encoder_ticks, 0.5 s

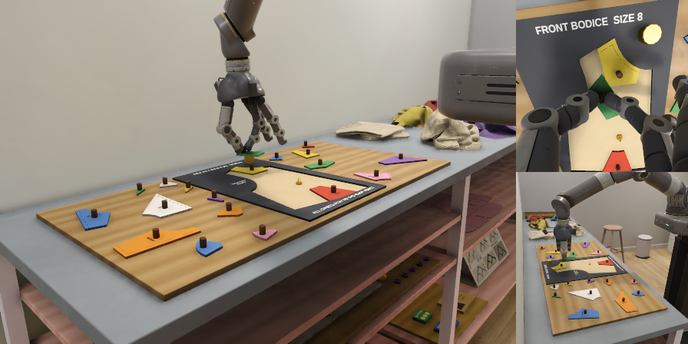R joints -29 66 -43 72 24 69 55, 734 50 96, 0 -4 -100, -4 -100 4, 6, tips 0 -16 175, 30 98 175, 0 13 178, -30 98 175. Torso joints 809. Base. Camera -153 670 315, 77 -58 -26, -60 -80 -3
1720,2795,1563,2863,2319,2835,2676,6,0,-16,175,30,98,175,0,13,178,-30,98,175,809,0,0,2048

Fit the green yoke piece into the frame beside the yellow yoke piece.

1730,2888,1524,2738,2349,2902,2905,0,0,-6,172,30,98,176,0,-1,172,-30,98,176,809,0,0,2048
